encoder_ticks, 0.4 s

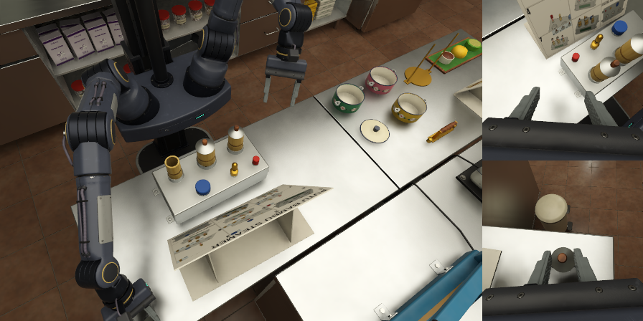R joints 6 62 -31 49 40 40 127, 747 -380 37, 57 10 -82, 18 -98 0, 34. L joints -22 -4 -20 110 -2 52 138, 424 215 254, 38 -32 -87, -64 -76 0, 70. Torso joints 508. Base. Camera 861 -230 918, -41 31 -86, 52 85 6
2121,2752,1692,2600,2501,2500,3491,34,1803,1997,1821,3294,2024,2641,3619,70,508,0,0,2048

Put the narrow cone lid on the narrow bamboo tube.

2117,2753,1688,2602,2499,2496,3493,7,1803,1997,1821,3294,2024,2641,3619,70,507,0,0,2048
